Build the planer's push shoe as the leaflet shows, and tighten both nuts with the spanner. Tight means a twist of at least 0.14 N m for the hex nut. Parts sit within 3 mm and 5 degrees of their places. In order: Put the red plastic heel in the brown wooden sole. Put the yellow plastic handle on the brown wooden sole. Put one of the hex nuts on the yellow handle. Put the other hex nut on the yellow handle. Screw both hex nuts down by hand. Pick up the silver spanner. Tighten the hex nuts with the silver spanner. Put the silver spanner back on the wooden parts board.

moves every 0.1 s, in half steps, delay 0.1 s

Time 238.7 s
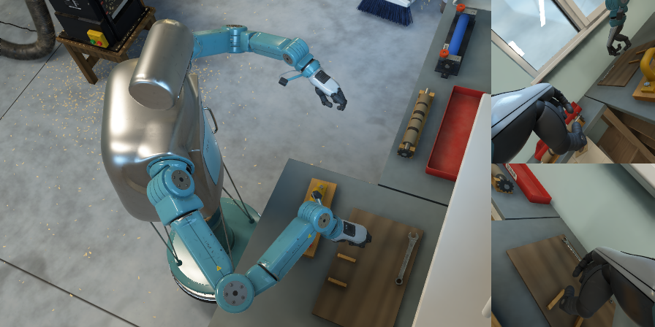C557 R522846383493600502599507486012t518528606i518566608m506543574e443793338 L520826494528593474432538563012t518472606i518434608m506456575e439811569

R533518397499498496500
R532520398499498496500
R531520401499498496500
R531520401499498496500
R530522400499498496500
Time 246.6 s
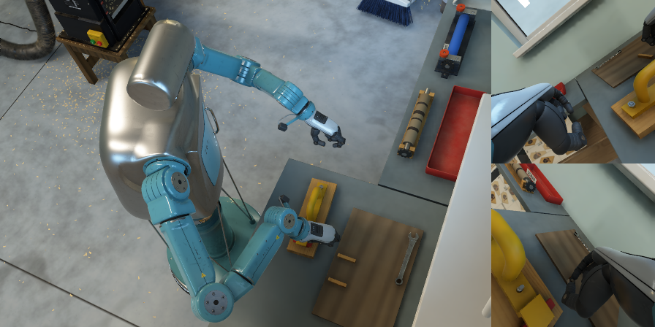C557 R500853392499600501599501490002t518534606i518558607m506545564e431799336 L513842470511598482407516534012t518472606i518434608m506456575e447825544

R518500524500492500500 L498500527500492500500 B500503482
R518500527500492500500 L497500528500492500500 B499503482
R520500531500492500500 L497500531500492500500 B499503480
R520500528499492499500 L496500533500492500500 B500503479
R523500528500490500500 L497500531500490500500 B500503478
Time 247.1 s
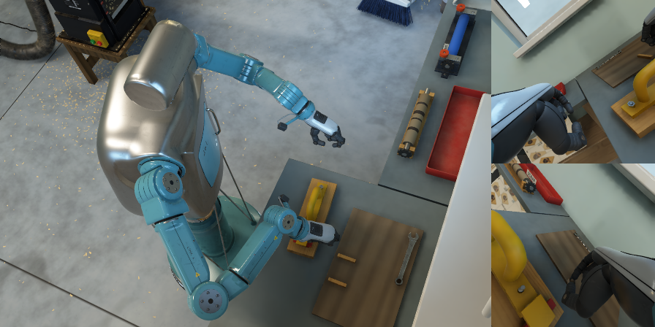C557 R500853393499600501599501489002t518534606i518558607m506545564e427803340 L512842470511598481408517534012t518472606i518434608m506456575e449825546

R523500531500490500500 L498502535500490500500 B500503478
R521500533500490500500 L496500535500490500500 B500503478
R521500533500490500500 L496500535500490500500 B500503477
R524500533500490500500 L496500535500490500500 B500503476
R524500533500490500500 L497500537501490501500 B500503477
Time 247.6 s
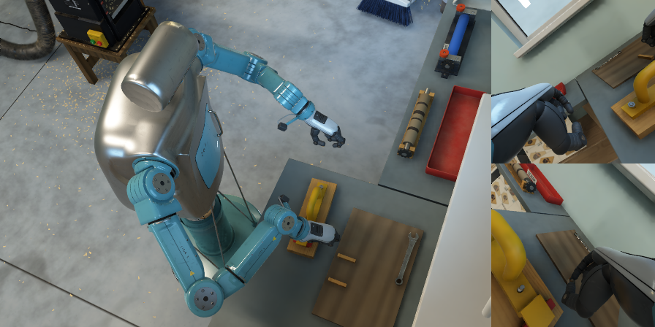C557 R500853392499600501599501490002t518534606i518558607m506545564e423807343 L512842469511598481407517534012t518472606i518434608m506456575e453826548

R522500534501492499500 L497500537500490500500 B500503477
R521500533501492499500 L496502535500490500500 B500503477
R523498531499490499500 L497500534500492500500e490494527 B500503478
R523500528499490499500e530500516 L497500534501492501500e493492527 B500503478
R521500530500490500500 L497500531500492500500e490494524 B500503479
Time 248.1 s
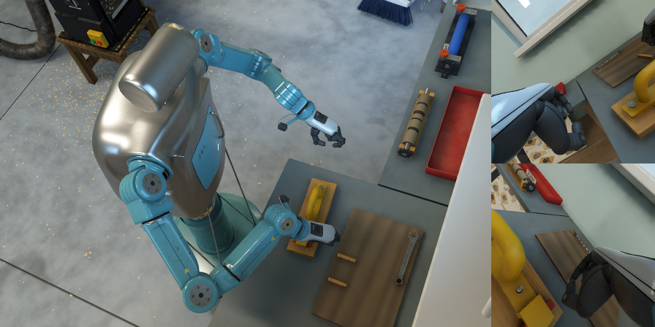C557 R501853393500600501599500490002t518534606i518558607m506545564e420809347 L513842470510598482407516534012t518472606i518434608m506456575e457825550

R520500528500492500500 L497500531500490500500 B499503480
R518500527500492500500 L496500530500492500500 B499503481
R517500526500492500500 L497500528500492500500 B500503482
R517500523500494500500 L500500525500492500500 B500503483
R515500521501494499500 L498500524500494500500 B500502484
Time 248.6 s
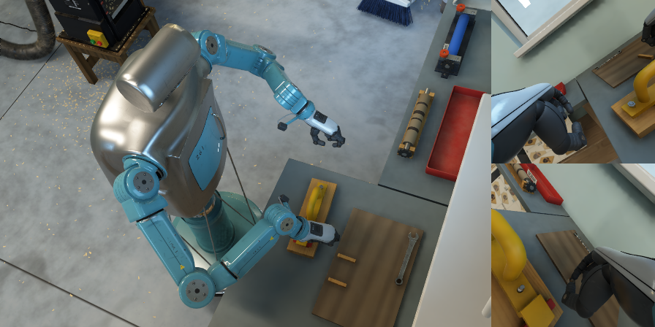C557 R501853393499600501599501490002t518534606i518558607m506545564e418810350 L513842470511598481407517533012t518472606i518434608m506456575e461824552

R514498520501494499500 L496500521500494500500 B500502486
R513500518500494500500 L497500517 B500501488
R510500516 L500500517500496500500 B500501489
R507500513500496500500 L500500514500496500500 B500501491
R507500510 L500500511 B500501493
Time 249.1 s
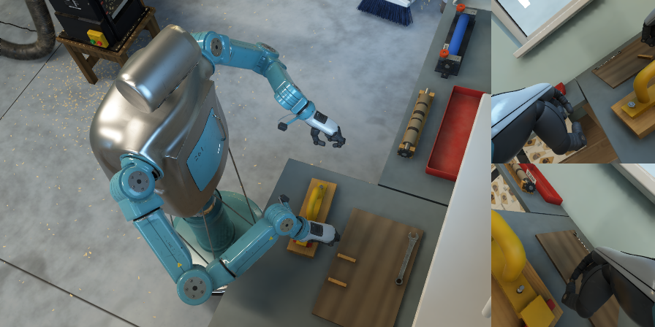C557 R500852393500600501599500490002t518534606i518558607m506545564e416810352 L512842470511598481407517534012t518472606i518434608m506456575e463823553

R507500507500498500500 L500500508500498500500 B500501494
R504500504500498500500 L499500504
L499500501 B500500498
Rt499502500i501496499
R500500500 L500500500
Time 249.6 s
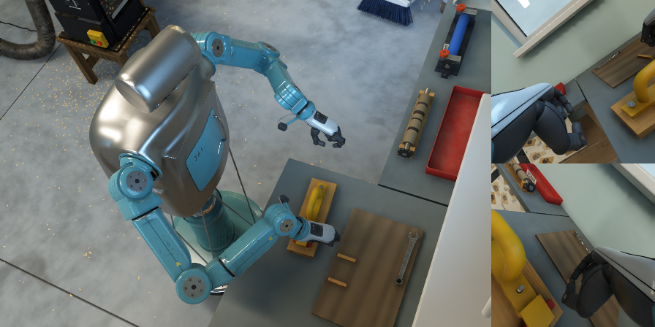C557 R500852392500600501599501490002t518534606i518558607m506545564e416810353 L512842469511598481408517534012t518472606i518434608m506456575e463823553

hold
hold
R494500508t500504499i500496498 L497502492500496503500
R489500520 L496506482500492506500
R477500537 L492510466501486510500
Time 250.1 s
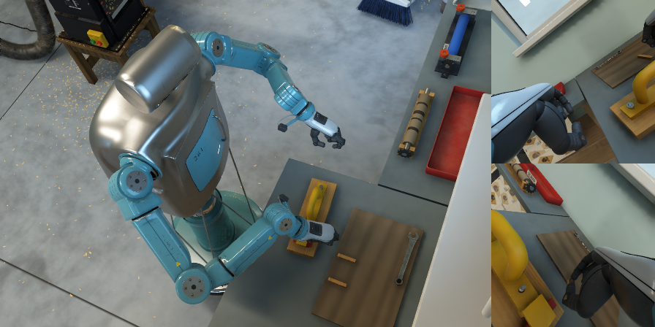C557 R499852394500600501599500490002t517534607i518558608m506544564e416811353 L512843468509598481406515531012t518472606i518434608m506456575e464824551

R469502551 L487516453501482513500
R466506556 L485522445501478516500
R469512551500502500500 L485526445501476516500
R476518538 L489528455501482513500
R486518523 L493530470500488508500
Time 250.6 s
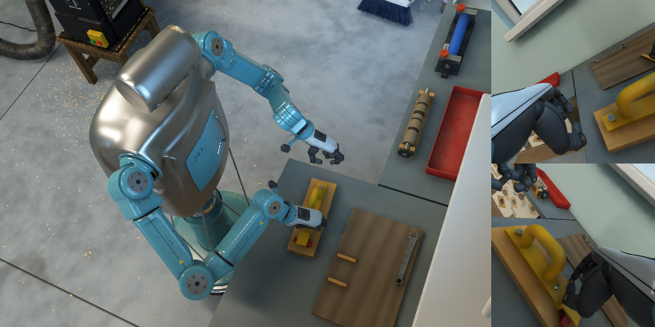C557 R492855407500600501599500489002t517534607i518558608m506544564e415816358 L508849454500599483401502514012t518472606i518434608m506456575e464831531

R494516511 L496524487499494504500
R499512504 L499516496
R500508500 L499508499
L500504500500500500500
hold
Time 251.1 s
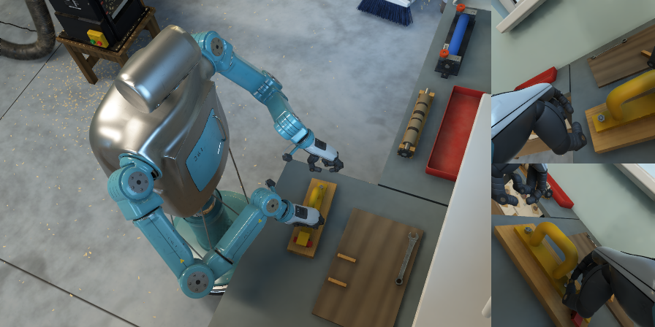C557 R491858409500600501599500489002t517534607i518558608m506544564e415818359 L508853453498598483401500511012t518472606i518434608m506456575e463832529

hold
R501500499496498499500
R503502500492496494500
R501506501492498494500
R500508500
R500510500497500500500
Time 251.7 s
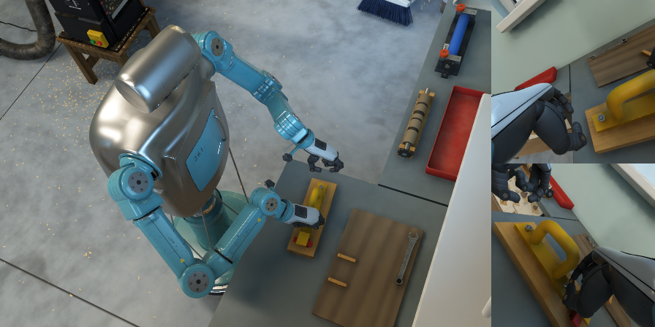C557 R491858408503600497599497490002t517534607i518558608m506544564e415818359 L508853453498598483401500511012t518472606i518434608m506456575e463832529

R500510500
R500510500
R501508499
hold
R500508500500500500500
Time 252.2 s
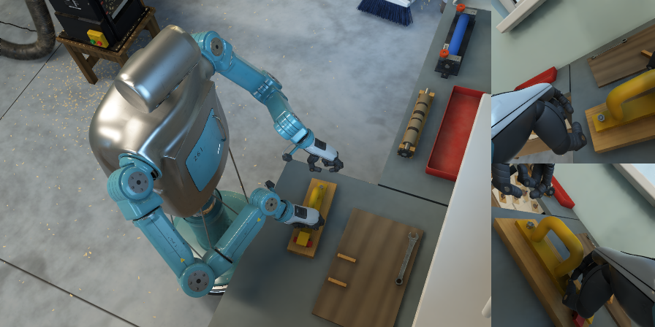C557 R491860408503600496599497491002t517534606i518557607m506544564e414818360 L507852453498598483401500511012t518472606i518434608m506456575e463832529

hold
hold
Rt500502499i500498499 L497504492t500499500i500501500
R500506500501500501500t500499500i500499500 L494508483500498497500t500497499i500503499m500500498
R500506500511500500500i500501500 L490512470500496497500t500499500i500501500m500501500
R500506500521498499500t500498500i500502500 L486516463500496497500t500498499i500502499m500500499
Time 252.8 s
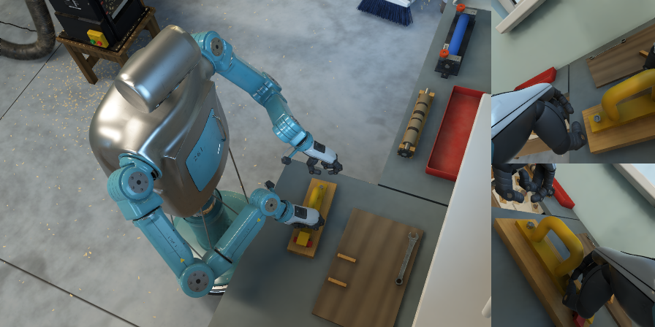C557 R491860409503600499600497491003t516533606i518557607m506544564e413819359 L506854449500598483400501509009t518470606i518436607m506456574e462833526

R500506500527490499500t500497501i499503500e473490473 L485520462499498496500t500501500i500501500m500500501
R500504500528484497500t500496500i499503500 L489522469499498496500t500498500i500503500m500500499
R500500500518480499500i499503500 L493522482t500496499i500504499m500500497
R500500500507478499500i500503500m500499502 L496520493t500500501i500499501m500500501e499500499
R501500499501486499500t501501500m500499505 L500516500
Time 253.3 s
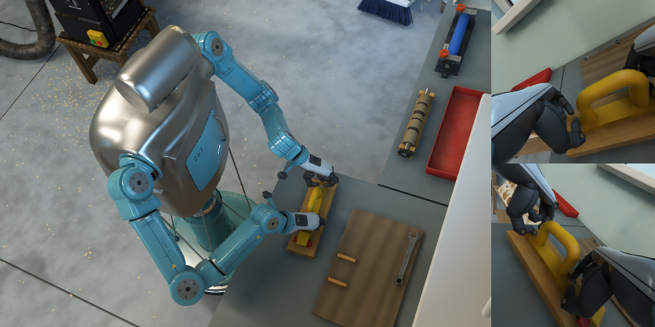C557 R491861409503598517600496505009t516529606i518562608m506544565e409815353 L504860443502598482400503508005t518468605i518439607m506457572e460835521

Rm500500506 L501510501m500500502
Rm500500506
Rm500500505
hold
Rm500500502
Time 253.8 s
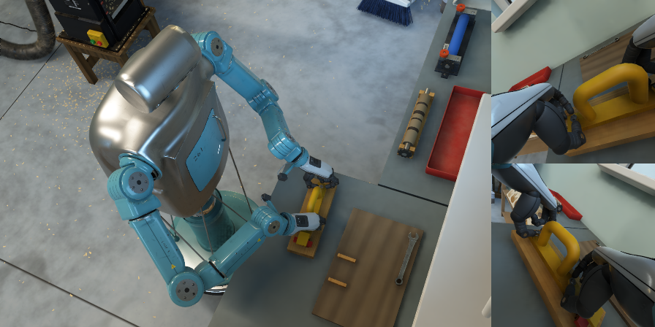C557 R491861409503598517600496507008t517530606i518563608m506543573e409815353 L504861443502598482400504508009t518470606i518436608m506457574e459835522

Rt500502500i500497500 Lt500497500i500503500
Rt500505500i500495500m500500501 Lt500495500i500505500
R500500503 L501500501500502500500i500505500
R500500503500506500500i500495500 L501500501500508500500t500501500i501505500
R500500500500516500500t500498500i500499500 L501500501500516500500t500503500i501505500
R500500500501528501500t501500499i501498499m500500499 L501500501500524500500t500502499i500501499
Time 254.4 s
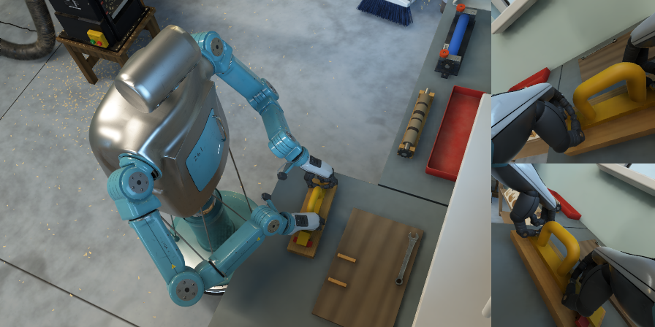C557 R491861409504598517600496501003t517533607i518559608m506543574e408816354 L504861443501598482401504514004t518468607i519441609m506457574e460835524

R499502501501538501500t501503498i501497498m500500497 L500500500500532500500t500498499i500502498m500500499
R497500500500548500500t501505497i501495497 L500500497500540500500t501495498i501504497m500500497
R497500500499552499500m500500497 L501500499500544500500t501495498i501505497
R500500500497556500500t501505498i501494497m500500497e515530544 L501500499499546501500t501495498i501506498m500500497
R500500500499556501500m500500497 L501500499499548501500t500495498m500500497
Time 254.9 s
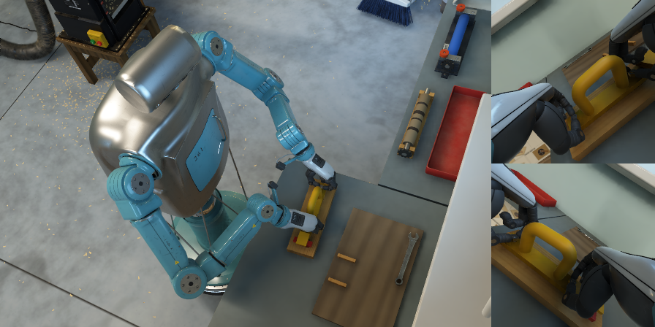C557 R491861409510598515591497459002t518534605i519558607m507543570e409824363 L504861443495598483413504549002t518466606i519442607m506457571e466830532

R500498500500556500500m500500497 L501500499500548500500m500500497
R499498501500558500500m500500497 L501500499500548500500i501506497m500500497
R499500501499556501500m500500497 L500500500500546500500m500500497
R500500503499548501500 L500500500499540501500
R501498501499530499500m500500497 L500500500499526501500m500500497e520478509
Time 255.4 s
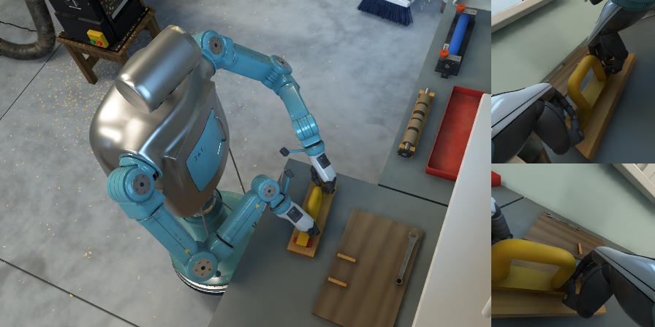C557 R491861409516598508560497420001t518534606i519558608m507543566e414830378 L504861442488598487441504580001t518466606i518443608m506456567e474823537

hold
R500500500
Rm500501499 L500500500m500499498
Rt500503499i500496498 Lt500497499i501504498m500499499
R500500500499496501500t500501499i500498499 L500500500500496500500t500499499i500502499
R500500500500488500500t500499500i500501500m500499501 L500500500500486500500t500501500i500499500m500501501
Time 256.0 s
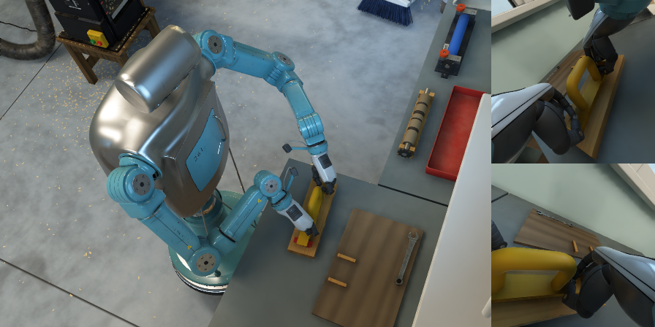C557 R491861409517598507556496417002t518534606i518558608m507544563e415831379 L504861442487598487444504583002t518466606i519443608m506456563e475821538

R500500500500460500500t500498500e486484452 L499500501500460500500t500502500i500499500
R501500499500430500500t500497500i500502500 L499500501501430499500t500502500i500498500
R503500497501406501500t500497500i500502500 L497502500501406499500t500503500i500498500
R503500500501392501500t500497500i500503500 L497500500500392500500t500504500i499497500
R501500501500386500500e488430408 L497498503500386500500e441548401
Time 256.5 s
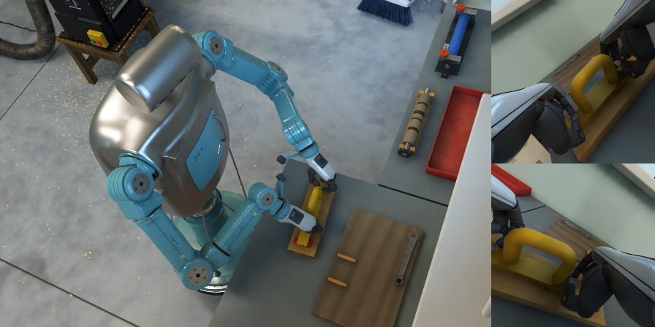C557 R491861409509599514592497461006t518531606i518561608m507543564e409822361 L504861443496598483408503540006t518469606i518440608m506457564e463833528

R501500499501392499500t500500501i500502499m500500501 L497498503501392499500i500498500m500500501
R503496497504432499500m500500505 L497500500501430499500t500499500i500498499m500500505
R503496497504474499500i499501500m500500506 L497500500501472499500m500500506
Rm500500506 Li500499500m500500506
Rm500500505 Lm500500505
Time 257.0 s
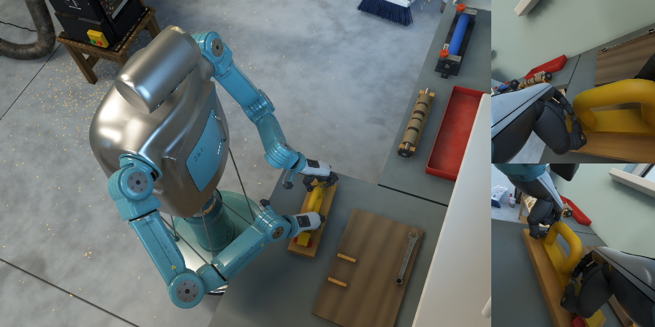C557 R491861409500598518597496522008t518530607i518563608m507543569e410812351 L504861443507598483403503478009t518470606i518437607m506457569e456837513

Rt500502500i500498500m500501505 Lt500498500i500502500m500500504
R503500500500498500500t500505500i501495500 Lt500495500i501505500
L500500500500502500500
R501498501500506500500i501495500 L501500499500510500500i501505500
R500498500500518500500t500497500i500497500 L501500499500520500500t500502500i500505500
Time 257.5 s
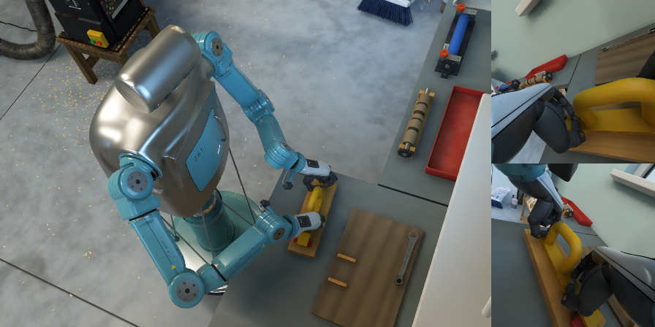C557 R491861409500598518597496523003t518534607i518560608m507544575e410812351 L504861443507598484402503479003t518467606i519441608m506457574e456837513

R500500500500530500500t500499499i500498499m500500499 L503500500500532500500t500502500i500501500
R500502500500542500500t500502497i500497497m500500497 L501500501500542500500t500499499i500502498m500500499e524488547
R499500499500554500500t501505497i501495497 L500500500500552500500t500495498i500503497m500500497
R497500500500560500500m500500497 L501500499500558500500t500494497
R499498501500564500500t501505499i501494498m500500497e510536547 L501500499499562501500i501506498m500500497
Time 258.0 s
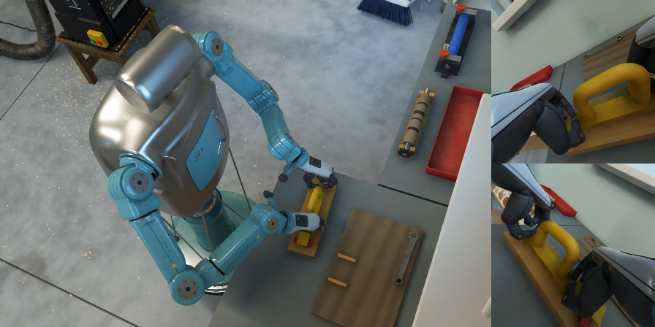C557 R491861409506598517599497486002t518534606i518558607m507544572e408820358 L504861443501599483401504516002t518467606i518442607m507457572e462834525

R499498501499566501500m500500497 L503498500499562501500t500495498m500500497
R499500501497566500500t500505498m500500497 L503498500499564501500m500500497
R499500501499566499500t501506498i501494497m500500497 L501500499500564500500m500500497
R499500501500564500500 L501500499500562500500m500500497
R499500501499558501500m500500497e528516560 L501498499499556501500
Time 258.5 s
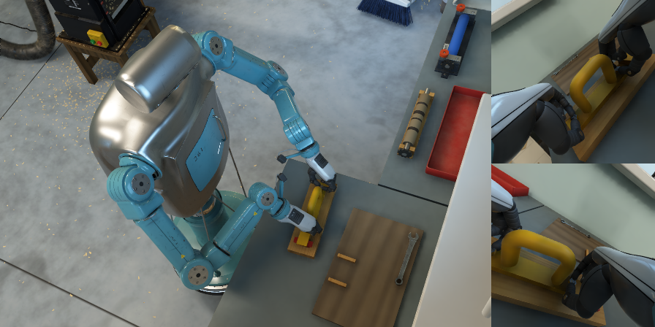C557 R491861409515598511573497432002t517534606i518557608m507544568e413829374 L504861442491599486427503568001t518466606i518443608m507457568e472825536

R500500503499536501500 L501498499499536501500m500500497
R501500501499514501500t501506497m500500497
R500500500
Lm500499498
Rt501504498i501495498m500501499 L500500500t501496498i501505497m500499499
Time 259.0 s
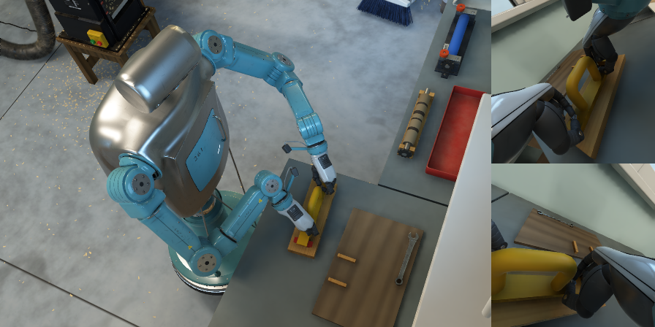C557 R491861409516598507556497417002t517534606i518557608m507544564e416830379 L504861442488598488443503582002t517466606i518443608m507456564e475821538

R500500500500496500500t500502499i500498499 L500500500500496500500t500499499i500502499
R500500500500488500500t500499500i500501500m500500501 L500500500500490500500t500501500i500499500m500501501
R501500499500462500500i500501500 L497500500500464500500
R501500499500432500500t500497501i500502500 L497500500500434500500t500503501i500498500
R501500499500408500500t500497501i500502500e469458407 L496500501500408500500t500503501i500498500
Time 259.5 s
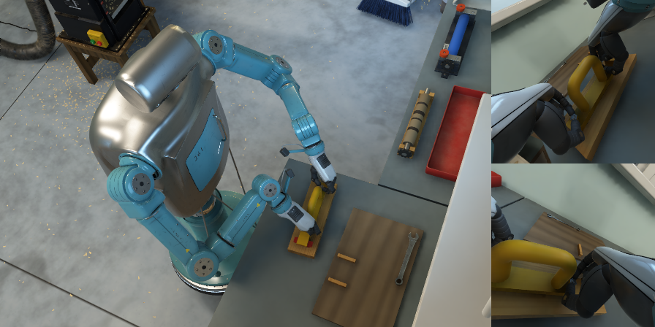C557 R491861409514598511577497436004t518532607i518559608m507544564e412828371 L504861442491598485424503565004t517467606i518441608m507457564e470826535

R501500499500392500500t500496500i500504500 L499500501501392499500t500504500i500496500e441554423
R501500499501388501500i500503499 L499500501501386499500t500502499
R501500499503392500500t500499499i499503499m500499502 L497500503501390499500t500500499i499496499m500500502
R503498500504426499500t500501500m500499504 L496500501501424499500t500499500i499498500m500500505
R503496497m500499506 L497500500501468499500m500500506
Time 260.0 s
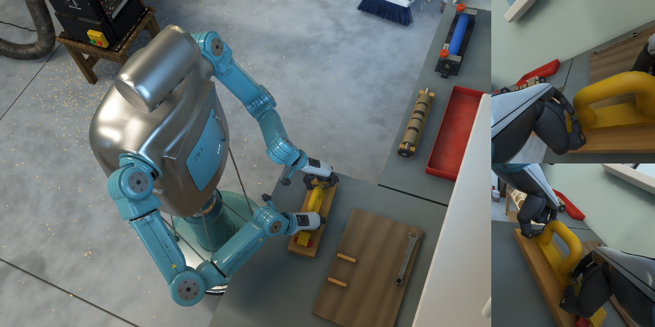C557 R491861409500599517598497520009t518529606i518563608m507543566e410812351 L504861443506598483402503480009t517470606i518436608m507457566e456837513

Rm500500506 Li500501500m500500506
R500500500500498500500m499500505 Lm500499505
R500500500
Rm500500502
Rt500502500i500499500 Lt500499500i500502500m499500501
R501500501500498500500t500505500i501495500 Lt500495500i501505500
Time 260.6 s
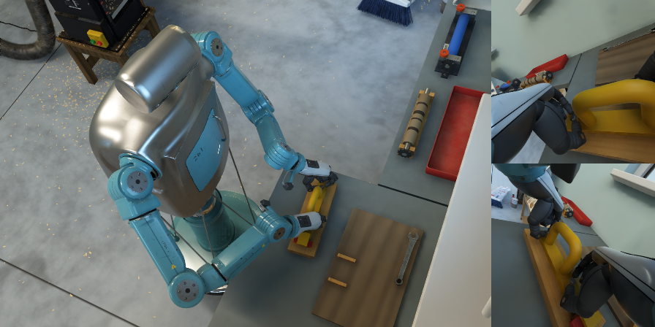C557 R491861409499598517597497523009t518530607i518564608m506543573e410812351 L504861443507598484403503477009t517470606i518437608m507456573e455837512

R501500501500494500500 Li501505500
R500500500500502500500i501495500 L501500501500508500500i501505500m500500501e511498511
R500500500500516500500t500498499i500495500 L501500501500518500500t500502500i500505500
R499502501500530500500i499500500 L503500500500530500500t500501499i500502499
R500502500500542500500t500500499i500499499 L503500500500542500500t500498498i500503497m500500498
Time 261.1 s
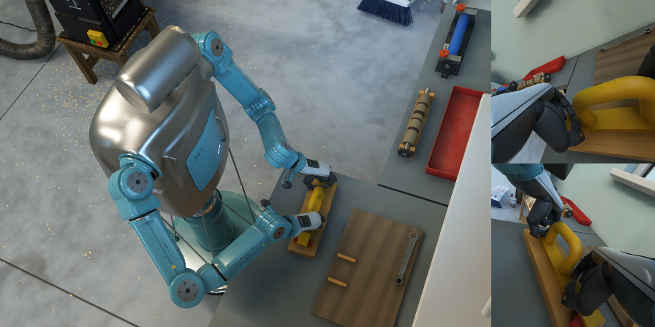C557 R492861409500598517598496517003t517532607i518558608m507543574e410814352 L504861443506598483401504486003t518467607i518442609m506457574e458836516

R497500500500554500500t501504498i501497498m500500498 L501500499500552500500t501495497i501504497m500500497
R497500500500562500500t501505498i501495497m500500497e498536535 L501500499500558500500
R499500499500564500500m500500497 L503498500499562501500t500495498i501505498m500500497
R499500501500566500500t500505498i501494497m500500497 L503498500499564501500m500500497e539466560
R499500501500568500500m500500497 L501498499499566501500i501506498m500500497
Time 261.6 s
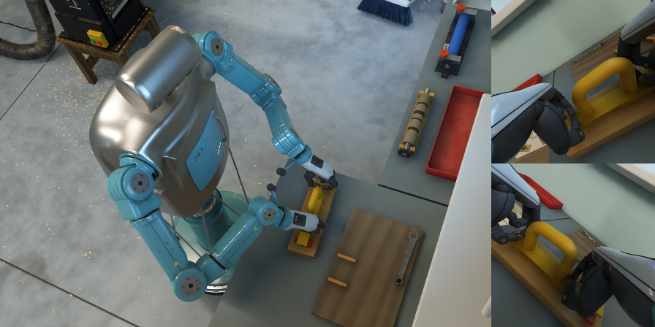C557 R491861409509598516594497465002t518533606i518558607m507543571e410823362 L504861443497599483407503537002t518466606i519442608m506457571e466831531

R499498501497568500500m500500497 L501498499499566501500t500495498m500500497
R499500501497566500500m500500497 L501500499499562501500
R500500503499560501500e529518564 L501500499499558499500i501506497m500500497
R500500503499540501500m500500497 L501498499499538499500
R500498500500516500500 L503498500499516501500m500500497
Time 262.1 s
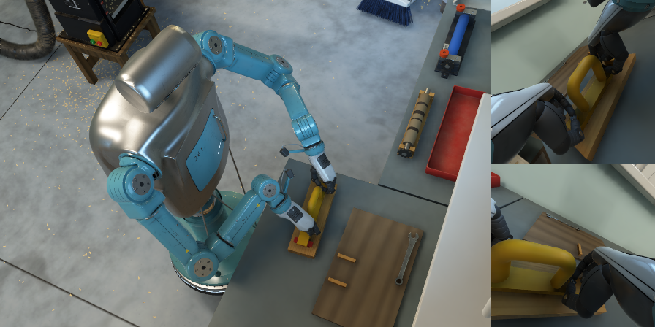C557 R491861409516598508559497419002t517534606i519558608m507543567e416830378 L504861442489599487441504581002t518466606i519443608m506456566e475821538

L500500500
Rt501505498i501494497m500501498
Lm500499498
hold
hold
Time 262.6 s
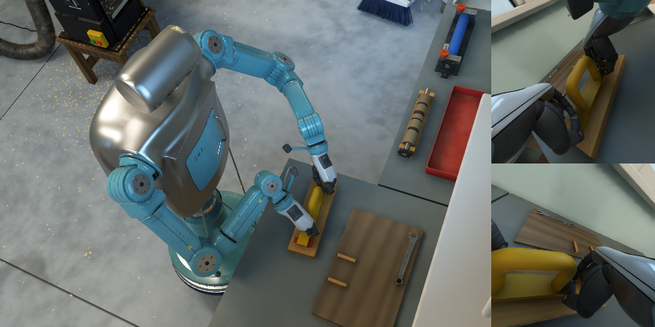C557 R491861409516598507556497417002t518534606i519558608m507544563e416830379 L504861442488598487444504583002t518466606i519443608m506456563e475821538

hold
R501498499
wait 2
R500498500
Rt500503499i500496498 L499498501500498500500t500497499i500504498
R500498500500496500500t500501500i500499500 L499500501500494500500t500499500i500501500
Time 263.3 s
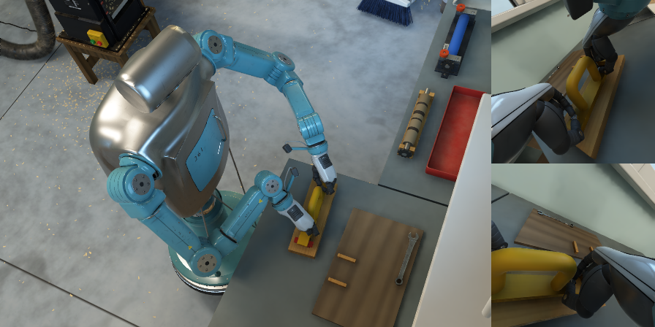C557 R491861409516598507556497417002t518534606i518558608m507544563e416830379 L504861442488598487444504582002t518466606i519443608m506455563e475821538

R500498500500480500500t500499500i500501500 L499500501500480500500t500501500i500499500
R501500499500450500500t500498500i500502500 L499500501500452500500t500502500i500498500
R501500499500420500500t500497499i500502499e471468416 L499500501501422499500t500503500
R501500499500400500500t500497500i500503500 L497500500501400499500t500503500i500498499
R500502500500390500500t500496501i500503500 L497500500500390500500t500503500i500497500e440554413
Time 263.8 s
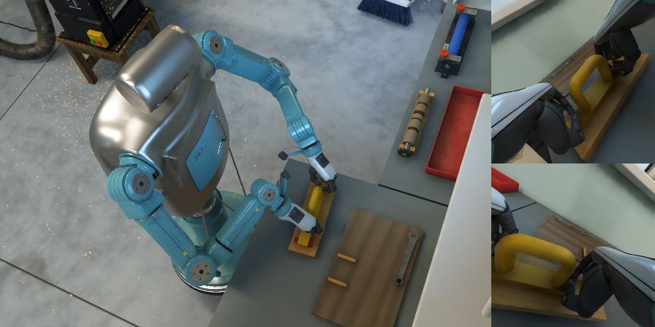C557 R492861409511599513586497449006t518531606i518560608m507544563e410824363 L504861443494598484414503551006t517469606i518440609m506455563e466830531

R500502500501386501500t500499500i500503500m500500502 L496500501500388500500i500497500
R501500499503402500500m500499506 L496500501501402499500t500500499i499497500m500501503
R503496497504444499500m500498507 L497500500501442499500t500499500m500501506
Rt500501500m500499507
Rm499500505 Lm500500506
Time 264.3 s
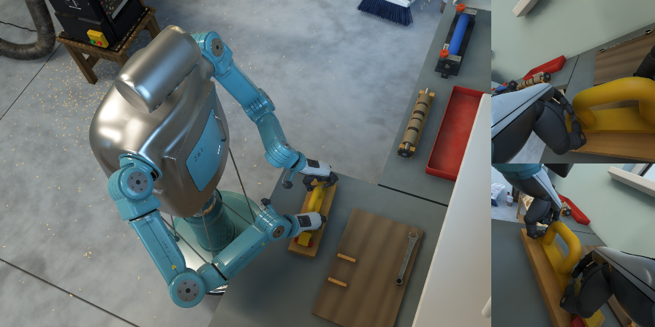C557 R492861409499598517597496523008t518530606i518563608m507543569e410812351 L504861443507598483403503477009t518470606i518436608m506457566e456837513

Rm499501504 Lm500500506
Lm500500505
Lm500500502
Lm500500502
R499502501
hold
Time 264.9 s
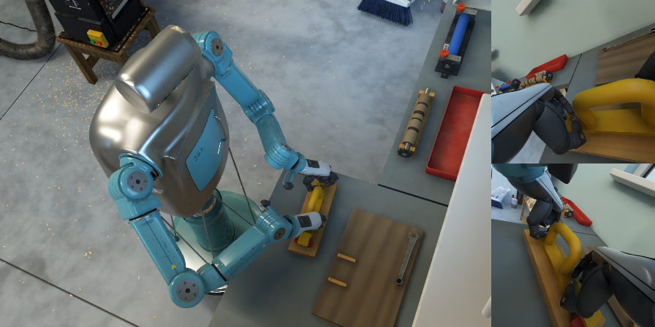C557 R492861409499598518597497523008t518530606i518563608m506543574e410812351 L504861443507598484403503477008t518470606i518436608m506457573e456837512

hold
R501500501500494500500t500501500i500499500 L500500500500502500500t500499500i500502500
R503500500t500505500i500495500 L500500500500508500500t500495500i501506500
R503500500500504500500 L500500500500514500500e513496518
R500500500500518500500i500495500 L500500500500522500500i501506499
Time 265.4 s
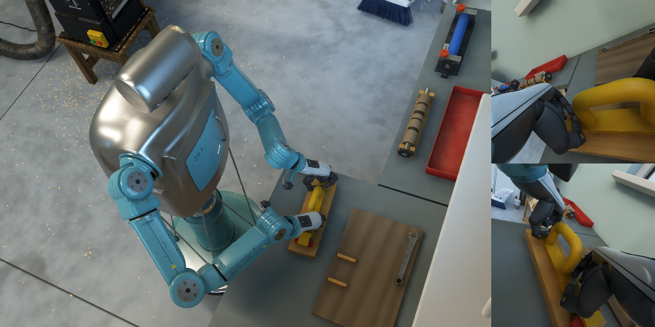C557 R492861409499598518597497525005t518532606i518561608m506543574e411812351 L504861443507598483402503481005t518468606i518439608m506457574e457836514

R499500501500532500500t500498500i501494500e493516510 L501498501500532500500t500503500i501506500
R499500501500546500500t500498499i500499499 L501500501500542500500t500501499i500502499
R497500500500556500500t500501499i500497498m500500499 L503500500500552500500t500498498i500503498m500500498
R497500500500562500500t501505498i501497497m501500497 L501500499500558500500t501494497i501504496m500500497
R499500499497566500500t501506498i501495497 L503500500500560500500i501504497
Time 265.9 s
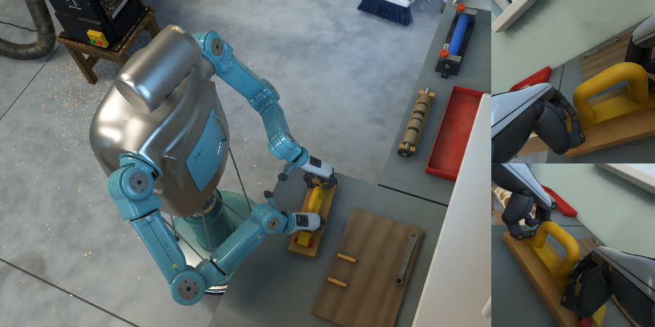C557 R492861409506598518599497487004t517532606i518558608m506543574e409820357 L504861443500599483402504518003t518467606i518443608m506457573e462833526

R500500500497566500500t501506498i501494497m500500497 L503498500499562501500t500494498i501506498m500500497
R499500501500568500500m500500497e520534559 L501498499499562501500i501506498m500500497
R499500501500568500500m500500497 L501498499499562501500m500500497
R499500501499564501500i501494497m500500497 L501500499499560501500m500500497
R499500501499558501500m500500497 L501500499499554501500
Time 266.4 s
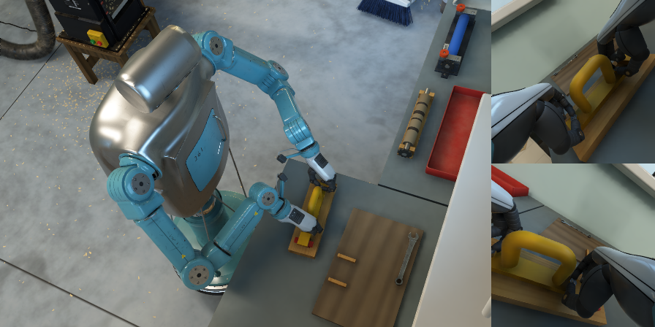C557 R492861409515598511573497432002t518534606i518558608m507544569e414829374 L504861443491598485427503569002t518466606i519443608m506457569e472824537

R499500501497536500500 L503498500500534500500m500500497e527472513
Rm500500497
Rt500504498i501495497m500500497 L500500500m500500497
R500500500500500500500i501496498
Rt500503499i501497499m500501499 Lt500496498i500504497
